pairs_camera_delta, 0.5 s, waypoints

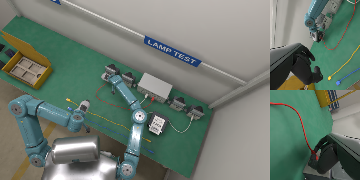R -202 -88 1365, 11 0 99, -90 -42 10, 1, tips 19 35 107, 20 57 108, 6 45 63. L -326 111 1080, -45 14 88, -41 84 -35, 12, tips 17 -28 106, 18 -66 108, 6 -44 74. Base. Camera 1289, 6 -35 -93

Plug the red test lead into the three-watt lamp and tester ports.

R: position x=+5 y=-5 z=+1 rotation rx=+0.0 ry=+0.0 rz=+0.1 grip=-1 thumb thumb_x=+1 thumb_y=+17 thumb_z=-10 index index_x=+2 index_y=-16 index_z=-11 middle middle_x=+0 middle_y=+0 middle_z=-1 | L: position x=+0 y=+0 z=+1 rotation rx=+0.0 ry=-0.2 rz=+0.0 grip=+1 thumb thumb_x=+0 thumb_y=+0 thumb_z=+0 index index_x=-1 index_y=+1 index_z=-1 middle middle_x=+0 middle_y=+0 middle_z=+0 | base forward=+0 left=+0 turn_left=+0.0
